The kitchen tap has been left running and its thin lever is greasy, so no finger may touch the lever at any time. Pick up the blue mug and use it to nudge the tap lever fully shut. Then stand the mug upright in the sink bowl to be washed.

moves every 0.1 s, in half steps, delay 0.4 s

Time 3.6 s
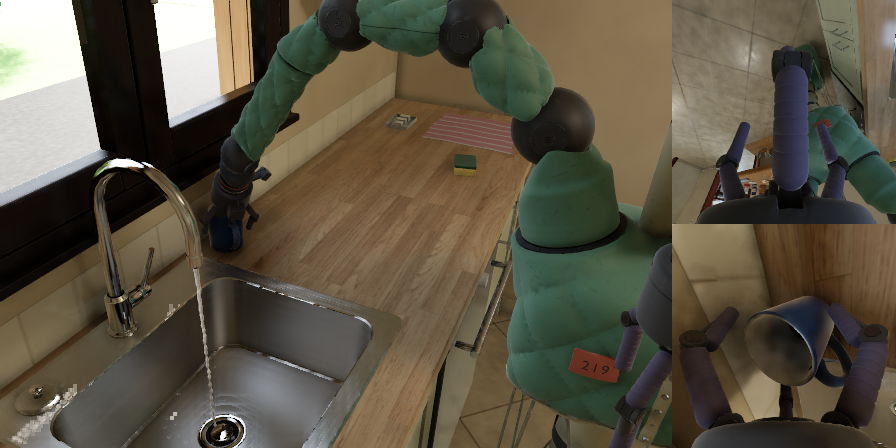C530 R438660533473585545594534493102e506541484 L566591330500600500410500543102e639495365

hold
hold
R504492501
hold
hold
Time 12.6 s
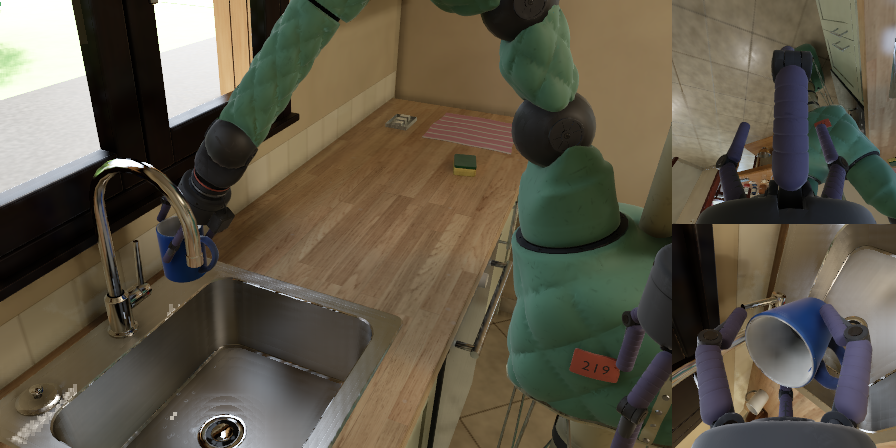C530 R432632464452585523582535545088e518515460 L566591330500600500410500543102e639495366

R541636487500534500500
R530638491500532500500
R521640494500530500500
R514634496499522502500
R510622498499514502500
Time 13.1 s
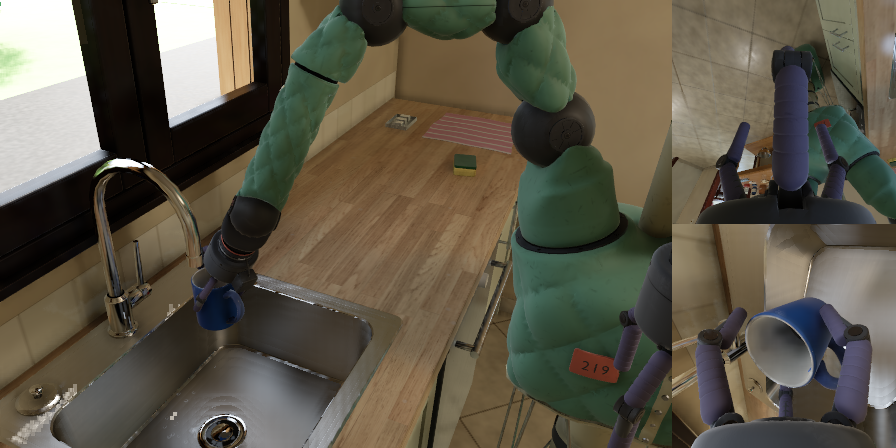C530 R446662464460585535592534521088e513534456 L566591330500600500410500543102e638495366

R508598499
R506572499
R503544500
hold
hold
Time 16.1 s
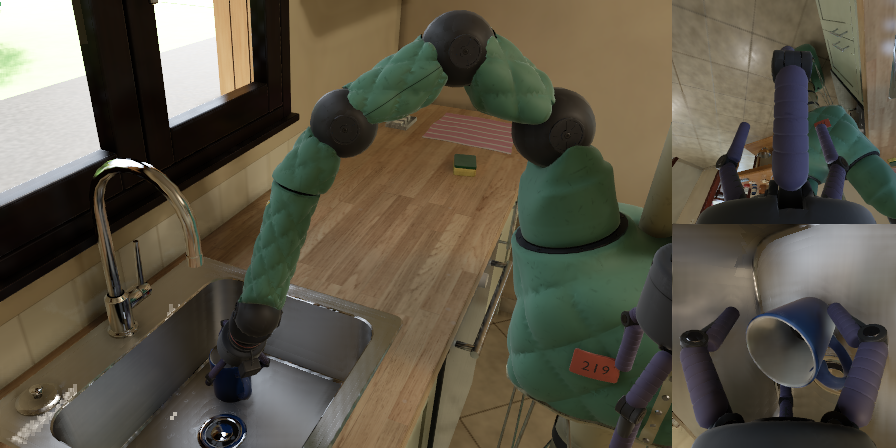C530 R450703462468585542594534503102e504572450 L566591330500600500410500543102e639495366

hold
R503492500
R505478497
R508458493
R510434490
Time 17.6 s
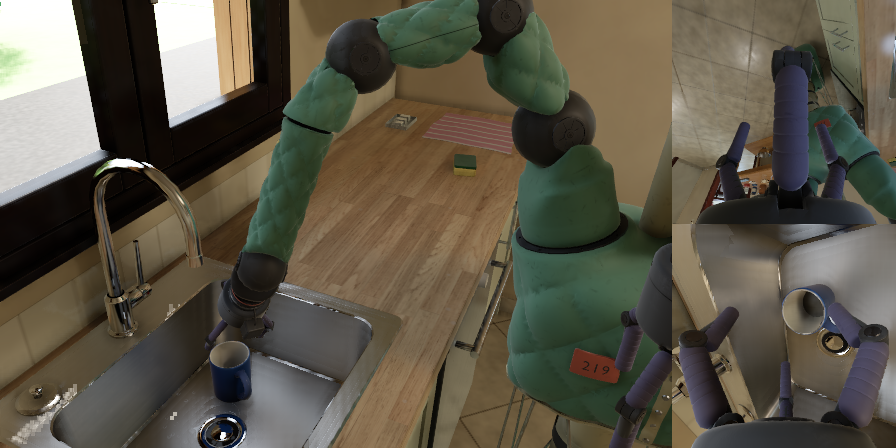C530 R453674458467585542594535503102e510545450 L566591330500600500410500543102e638495366

hold
hold
hold
R503496500
hold
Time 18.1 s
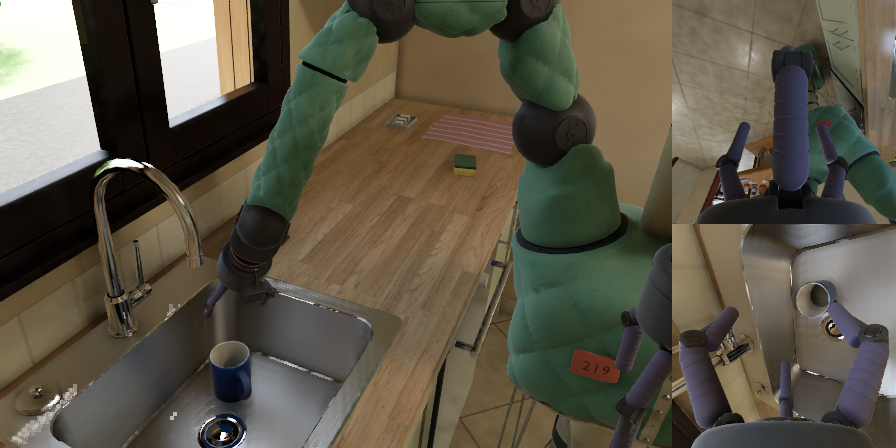C530 R454656456468585542594534503102e516530451 L566591330500600500410500543102e638495366

hold
hold
hold
hold
hold
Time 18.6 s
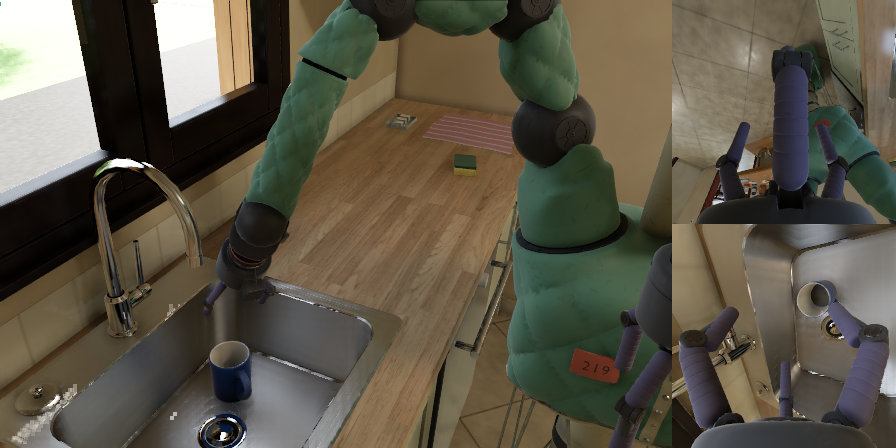C530 R454655456468585542594534503102e516529451 L566591330500600500410500543102e638495366

hold
hold
hold
hold
hold
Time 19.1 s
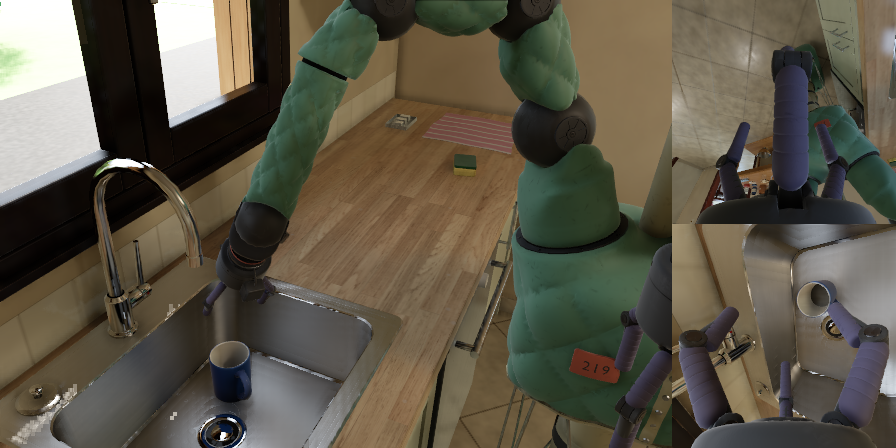C530 R454655456468585542594534503102e516529451 L566591330500600500410500543102e638495366

hold
hold
hold
hold
hold
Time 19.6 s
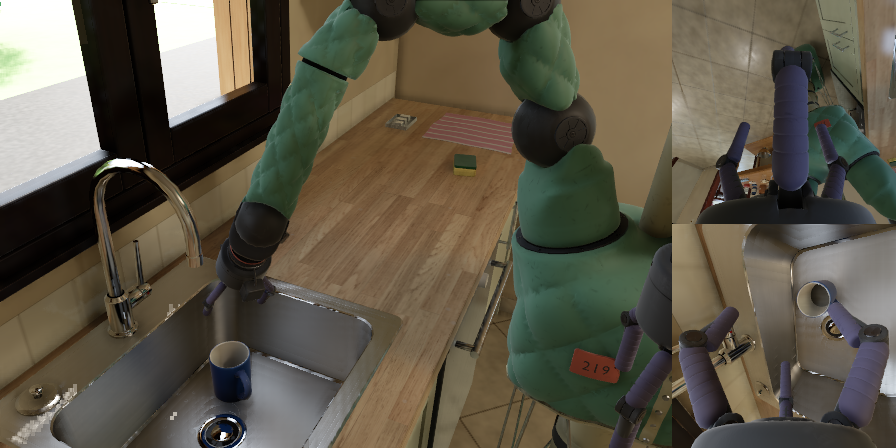C530 R454655456468585542594534503102e516529451 L566591330500600500410500543102e638495366

done
